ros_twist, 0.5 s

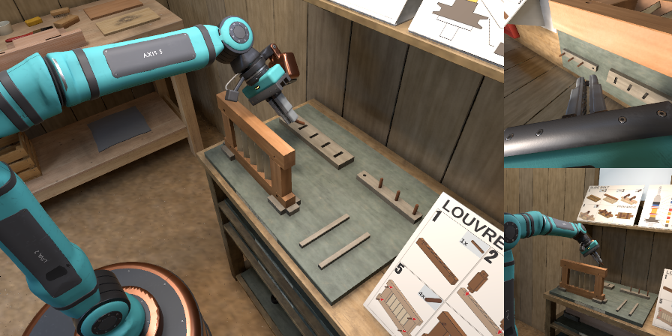R 664 -80 247, 31 -56 -77, -27 72 -64, 7. Base. Camera 246 -649 771, 33 64 -70, 84 -54 -9

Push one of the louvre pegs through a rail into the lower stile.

twist: {linear: {x: -0.211, y: 0.132, z: 0.003}, angular: {x: 0.44, y: -1.01, z: -0.01}}
gripper: {position: 0.000}
cmd_vel: {linear: {x: 0.000, y: 0.000}, angular: {z: 0.000}}
